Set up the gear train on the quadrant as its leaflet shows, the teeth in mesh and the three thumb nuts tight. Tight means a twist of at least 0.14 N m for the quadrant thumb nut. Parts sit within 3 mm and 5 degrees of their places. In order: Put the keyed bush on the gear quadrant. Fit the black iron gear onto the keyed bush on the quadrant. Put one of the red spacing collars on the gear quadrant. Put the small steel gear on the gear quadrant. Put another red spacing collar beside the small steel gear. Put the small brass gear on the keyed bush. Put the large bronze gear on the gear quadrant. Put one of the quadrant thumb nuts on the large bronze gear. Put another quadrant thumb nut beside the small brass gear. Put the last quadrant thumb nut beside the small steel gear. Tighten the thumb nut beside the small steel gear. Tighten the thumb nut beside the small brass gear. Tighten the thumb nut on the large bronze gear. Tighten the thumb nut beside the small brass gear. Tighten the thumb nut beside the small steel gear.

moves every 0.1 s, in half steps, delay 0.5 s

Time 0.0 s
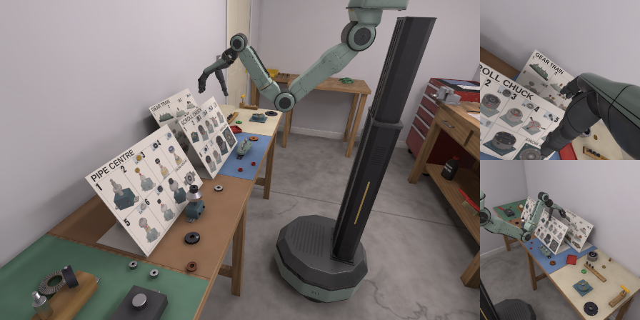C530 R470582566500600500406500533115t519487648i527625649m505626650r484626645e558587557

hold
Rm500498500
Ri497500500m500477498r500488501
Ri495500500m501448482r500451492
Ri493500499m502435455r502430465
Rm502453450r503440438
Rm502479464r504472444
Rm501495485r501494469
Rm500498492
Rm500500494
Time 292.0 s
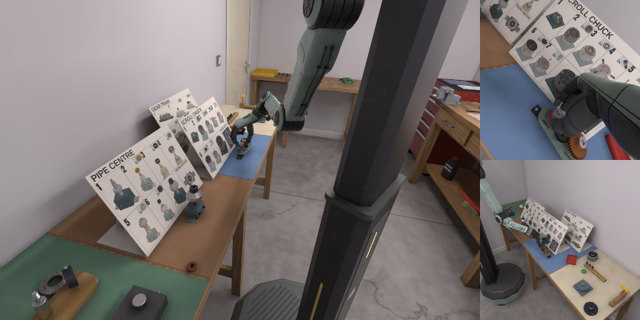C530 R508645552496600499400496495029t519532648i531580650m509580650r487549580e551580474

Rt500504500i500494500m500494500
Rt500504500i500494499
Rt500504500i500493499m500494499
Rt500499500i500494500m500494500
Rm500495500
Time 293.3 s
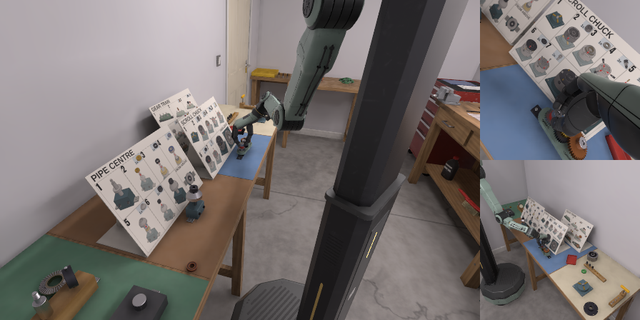C530 R508645552496600499400496495014t519537648i531570649m508569649r487549579e551580474

Rm500489495r500500497
R500498500500512500500r500501497
R500498500500534500500
R500500500500552500500r500501497
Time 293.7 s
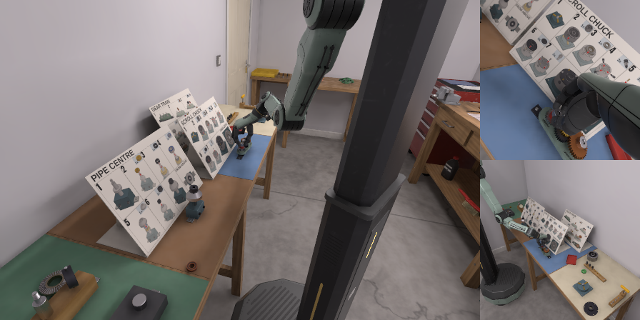C530 R508645552496600499400496495012t519538648i530569650m507569649r487549574e551580474

R500500500501564498500
R500500500501560498500t507524491r500501498
R502500501502542501500
R500500503502524501500t510526491m499485493r499502499
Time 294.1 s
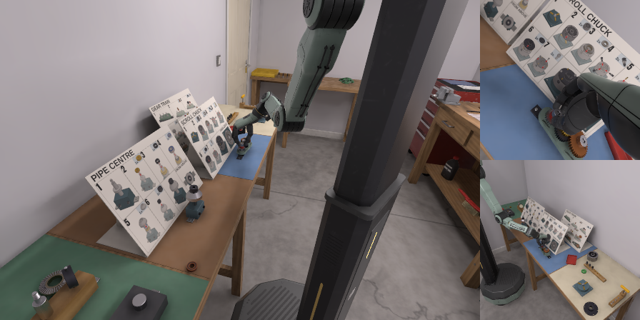C530 R508645552496600499400496502012t518538648i530569650m508569649r487549571e551581473

Rt511530489i498487495m498483492
R502498501501502498500t512533487i497485494m498482491
Rt513535485i497484493m498481490
R500498503i496483493
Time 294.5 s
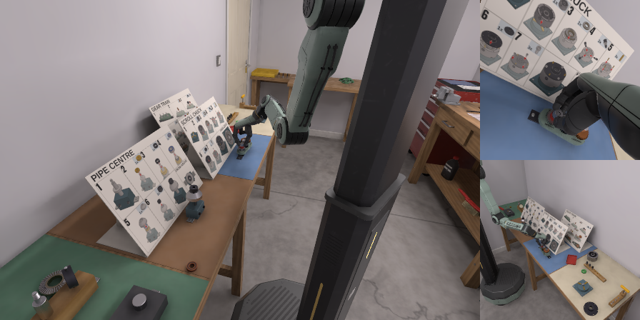C530 R508645551497600501411497546011t514539648i530568649m509571650r487551568e552588457

R500498503500506500500t513534486m500483491
R502498501500516500500
R501498498500522500500
R503500497500526500500i495481492
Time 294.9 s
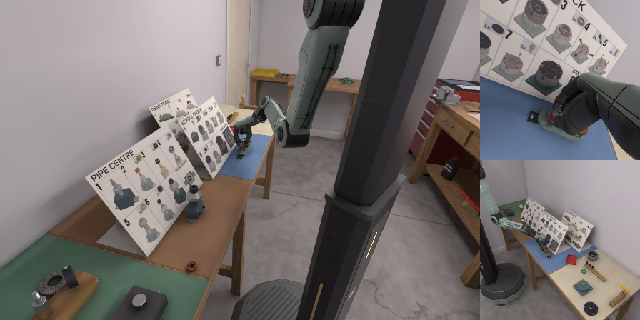C530 R508645552497600502413497550010t514540648i531568649m507569649r486552568e552588455

R503500497500526500500
R503500497500524500500t513534486
R504500495500522500500
R504500495500518497500t516533486
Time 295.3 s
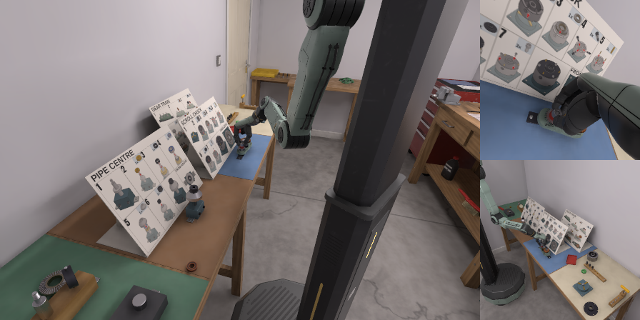C530 R508645552497600502418496557010t515540648i532568650m509569649r486552568e552589454

R503500497500514497500
R503500497498510499500i493481491m497481490
hold
R503500497500504500500t517533485
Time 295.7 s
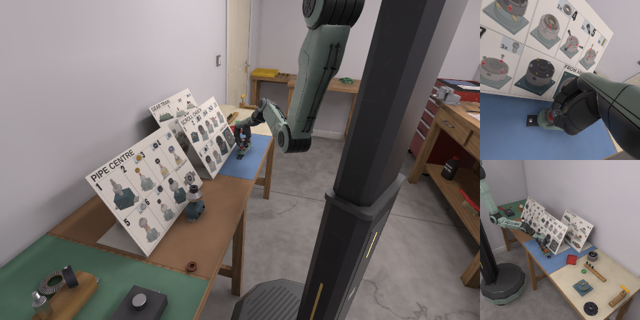C530 R509645552497600503429496571009t514541647i534568650m509570650r486552568e552590449

hold
hold
R503500500498498499500t514525491i497484493m500487493
R503498500498496499500t505509498i499494498m500495498
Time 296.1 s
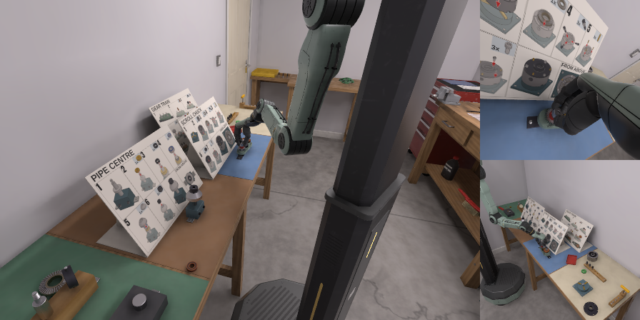C530 R508645552497600503436496577009t515541647i532568650m508570650r486552568e552591446

R502498501498494499500t500499500i499500500m500501500
R499500502500494500500i499500500
R499500502501492498500t500499500i499501500m500501500
R499498502501492498500m500501500
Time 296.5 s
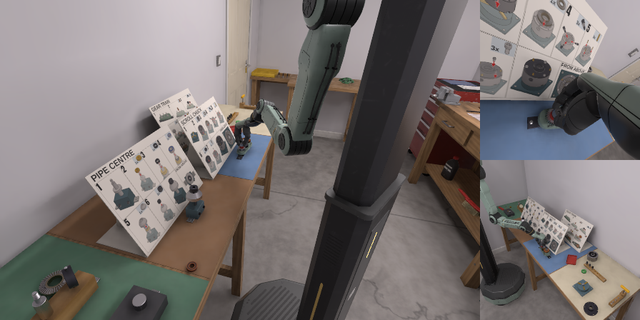C530 R508645551497600503436496577009t515541647i531569650m507569649r486552568e552591446

R500486500t501498500i499503500m500503500
R500468500t502495499i500508499m500507500r500498503
R500438497498498499500t504491500i500512499m501510500r501497507
R499412494501496496500t504490501i500512500m501512501r501497508
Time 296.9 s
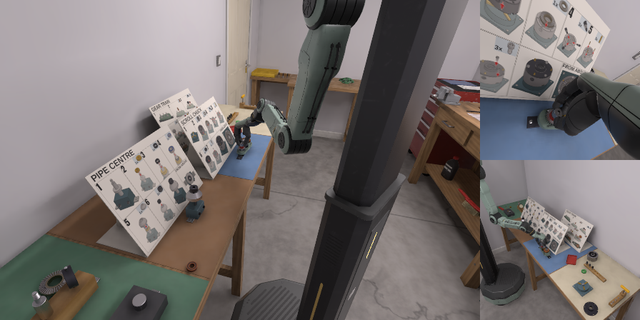C530 R508645552498600503432496573014t514538648i532571650m506570649r486552568e552590448

R501396486508494491500t503491501i500510500m501511500r501498508
R505396475513490484500
R509410464522484476500m501504500r500500503
R512428453527480470500r500500502
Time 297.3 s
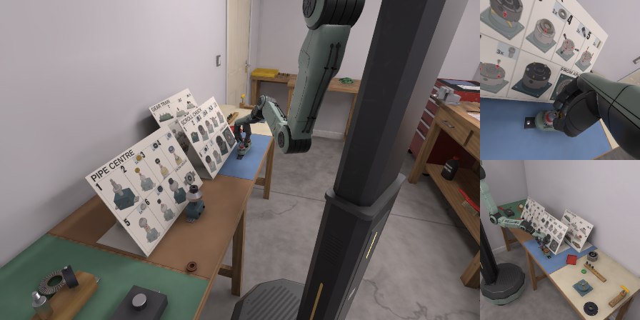C530 R508640552498600503430496572022t515535647i531576650m506575649r486551569e552590448

R513456446530478470500
R513480446531478471500
R514500455530482476500
R511514465524486481500
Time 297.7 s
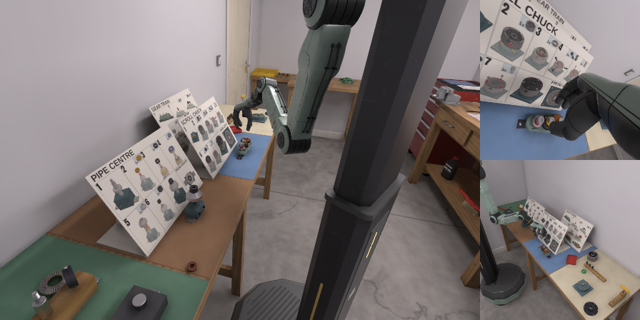C530 R510615547509599515424497565045t519524648i531588649m508588650r487548578e552591445

R508520478514490489500
R503520490507496495500
hold
R500504500
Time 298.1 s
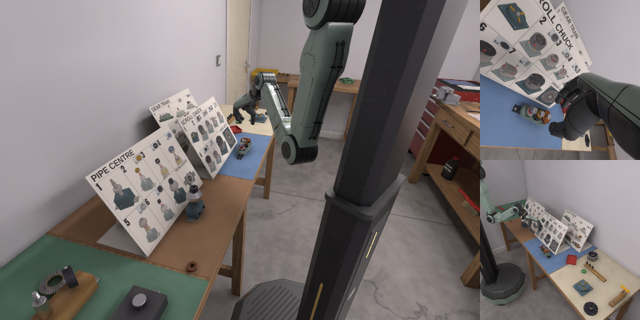C530 R514609537524588540415499553045t519524648i531588649m508588650r487548580e555593430

hold
hold
hold
hold
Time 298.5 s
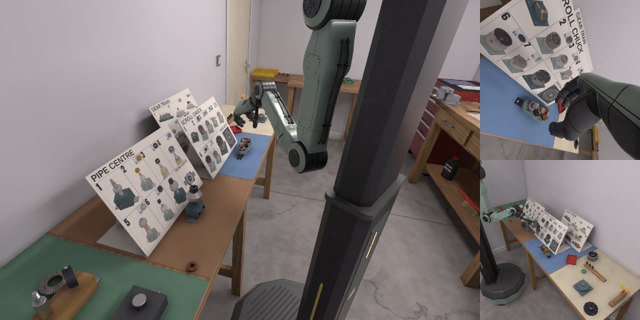C530 R515612534527584547413501549045t519524648i531588649m508588650r487548580e558593423

hold
hold
hold
hold
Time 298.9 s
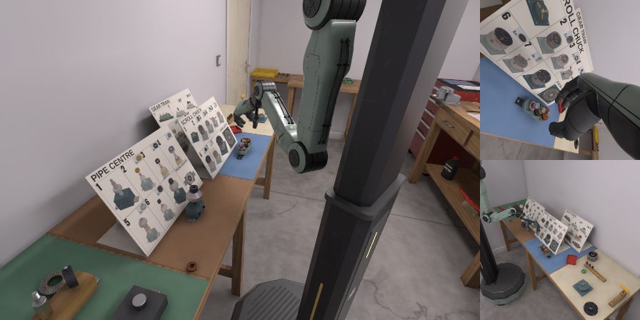C530 R515612535527584547413501549045t519524648i531588649m508588650r487548580e558593422

hold
hold
hold
hold
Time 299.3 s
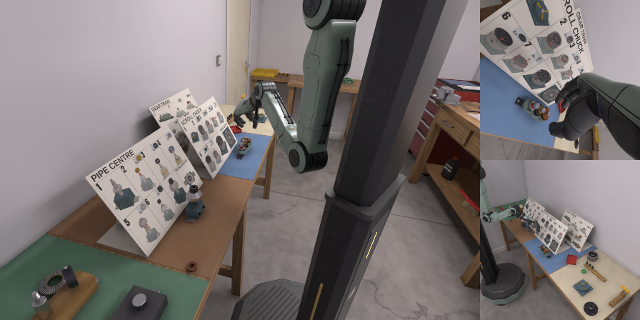C530 R515612535527584547413501549045t519524648i531588649m508588650r487548580e558593422

done
